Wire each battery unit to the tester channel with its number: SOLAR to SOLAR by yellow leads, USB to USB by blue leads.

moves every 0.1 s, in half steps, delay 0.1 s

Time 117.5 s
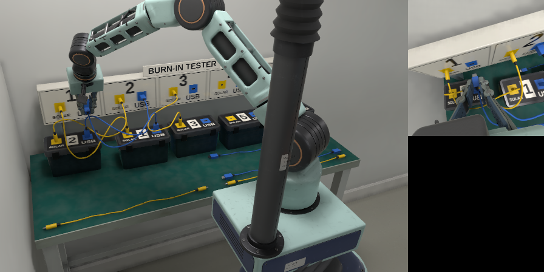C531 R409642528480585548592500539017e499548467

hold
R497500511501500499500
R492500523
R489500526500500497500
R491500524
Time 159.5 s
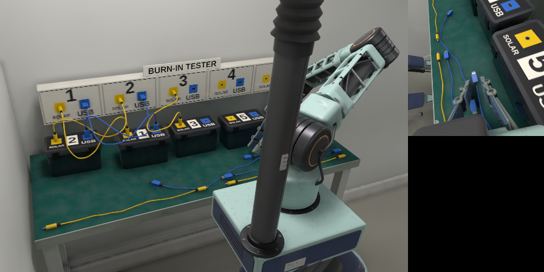C531 R554685544450585483467500594026e612575488

R490514493499500499500
R486522492
R486526492
R487524493
R489520495
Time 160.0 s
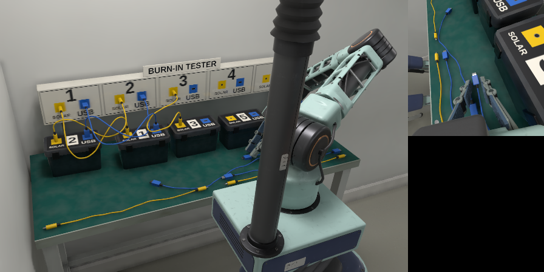C531 R552689543450585482467500594026e611577490

R493514499
hold
R499504499499500499474
hold
hold
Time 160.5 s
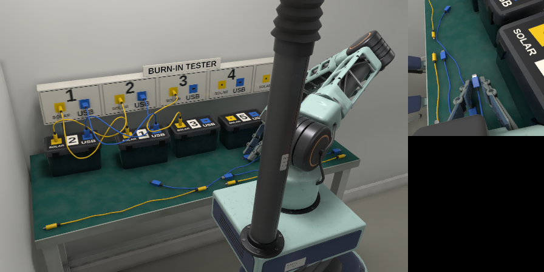C531 R550692542450585482467500594025e610578491

hold
hold
hold
hold
hold
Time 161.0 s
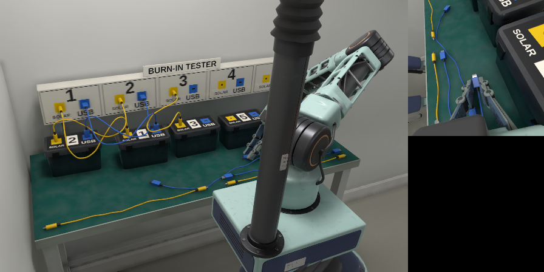C531 R550692542451585482467500594017e610578491

R503472497
R504438496
R507400496
R506382494
R507372496500504500500
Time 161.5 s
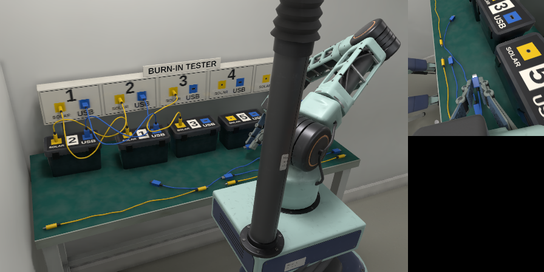C531 R551677541451585483467500594017e610569487

R507370496499514501500e495426439
R507374498499536501500e494418422
R508382500499558501500
R509394511500568503500
R509404525500572503500
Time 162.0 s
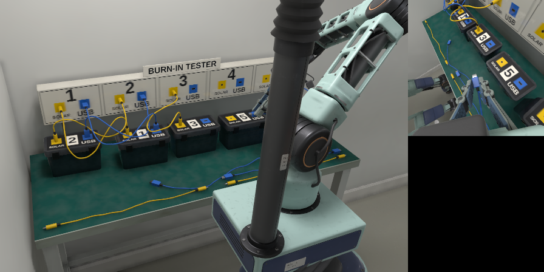C531 R552646541448586496492500600017e607546468

R511432552499572501500
R508462578499570501500
R500492595500570500500
R493510596501572499500
R486524595501572499500
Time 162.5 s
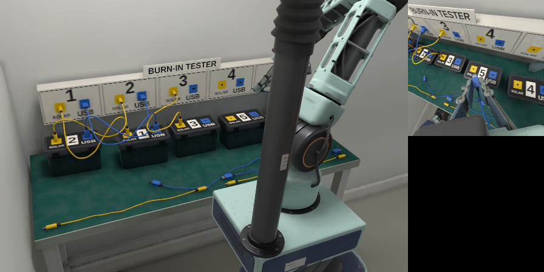C531 R554631556456585529556501583017e594532458

R483532592501568499500
R478538590501556499500
R475540584503540497500
R480536567501522496500
R484530546
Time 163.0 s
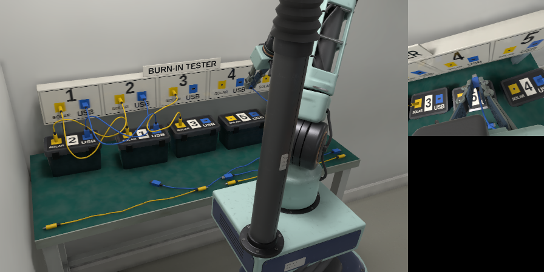C531 R549639581477585548591501542017e576533474

R492518523
hold
hold
hold
hold
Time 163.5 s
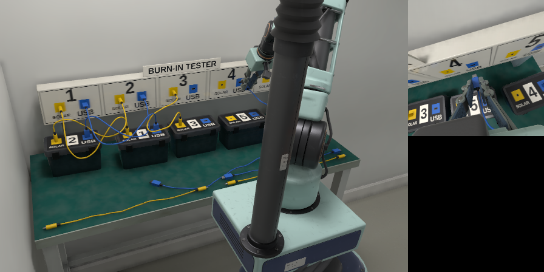C531 R547643587480585549592499539017e572536480

hold
R497500511500502500500
R493500521
R492500526
R491500524
R493500519
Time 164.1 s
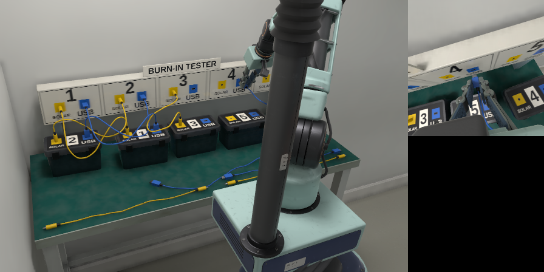C531 R545643591480585549593500538017e570538482

R493500516
R495500514503502500500
R496500513
R493500513
R492500517
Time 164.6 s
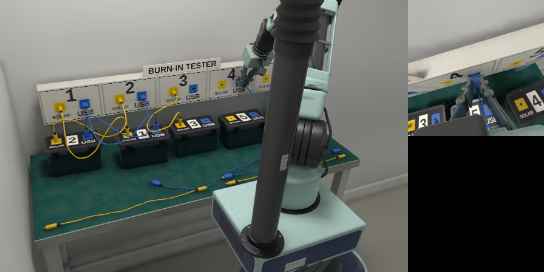C531 R544642594481585550593499537017e569539485

R492502523
R488502530
R488502533
R485502538
R484502540
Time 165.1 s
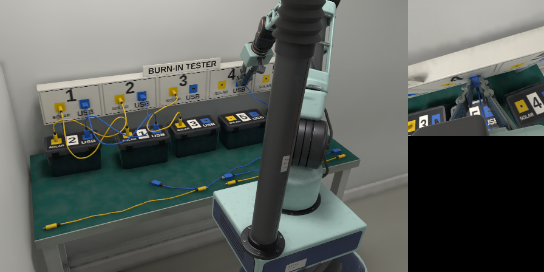C531 R543642596481586547593499538017e568541487

R485502536
R490500521
R497500506
R500500500
R500500497504500501500
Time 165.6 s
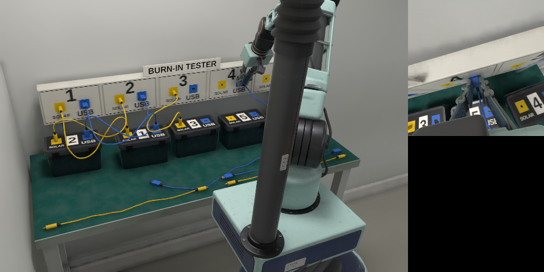C531 R543643596481585549593499538017e568541486

hold
hold
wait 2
R500498497500500500513
hold
hold
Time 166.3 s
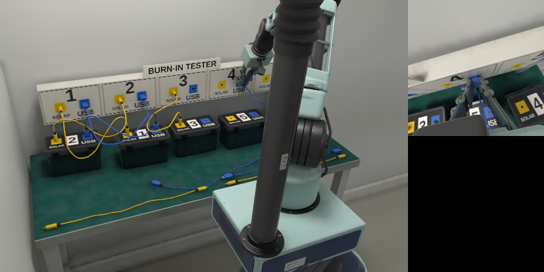C531 R543643596481585550593499538019e568540486

hold
R503498497
R507476479
R513454454499498499500
R518452423494488486500
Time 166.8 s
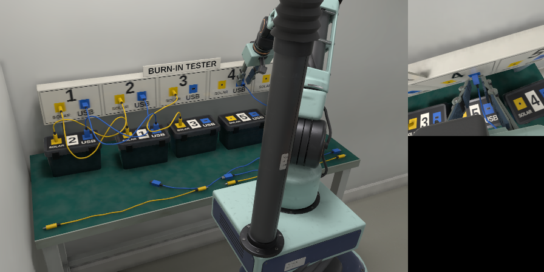C531 R544639592481585550593499538030e569538483

R521466403487478471500
R517482402479468458500
R514492411475462451497
R513498418474460447500
R513500418474460447500
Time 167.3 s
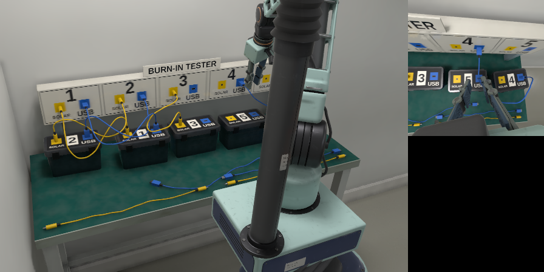C531 R549632569499594534576478561027e562527468

R513502415475458445500
R513504418476460447500
R508506416475458445500
R506510416475458445500e472498492
R499520424475460445500
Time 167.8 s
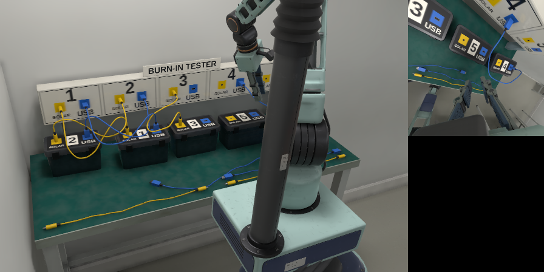C531 R552633546536591521532467589027e552523462

R490534435475460445500
R481558462475460445500
R480578489475460448500
R486596497475460448500
R491602497479464452500
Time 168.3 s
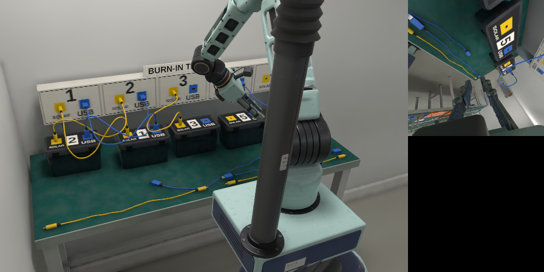C531 R549648535569568524482484597027e540531473

R499614499485474466500
R507620504491486483500e452600573
R521616507496492493500e474592564
R531600511
R534572514
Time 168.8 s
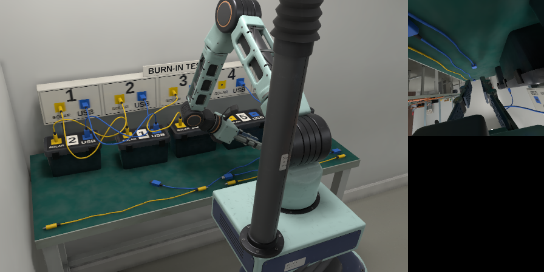C531 R551679536579553530464500593027e523558495

R533546512
R520522508
hold
hold
hold
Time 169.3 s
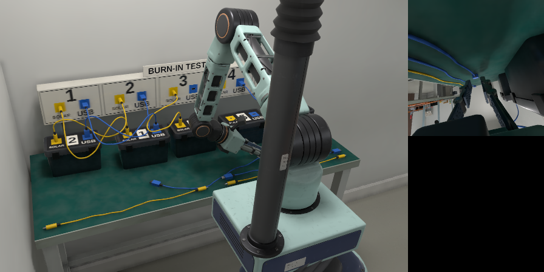C531 R556687538578554531464500593027e523566500

R509510506499504501500
R517518511499506501500
R523522511
R523520508500502500500
R521518507
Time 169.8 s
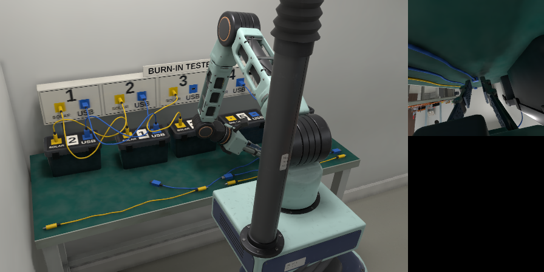C531 R560691540579555528466500594027e525569502

R516514507
R509510503500500500473
hold
R507510501499502501500
hold
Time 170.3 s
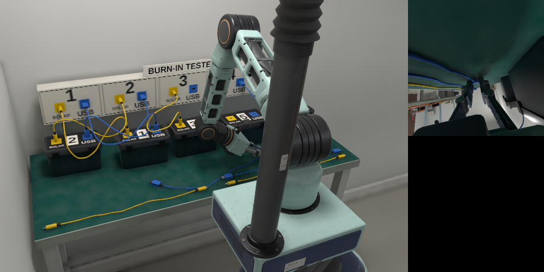C531 R562692542579554529466499594018e525571503

hold
hold
hold
hold
R506478494
R501444493
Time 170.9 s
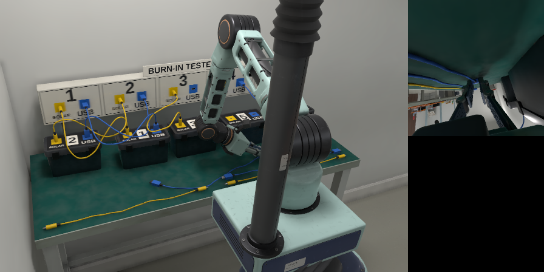C531 R562692542579554528467499594017e525571503

R494408494503506508500
R489390492507512515500e544396445
R487394490513526529500
R484408490519538541500
R477418489521544548500
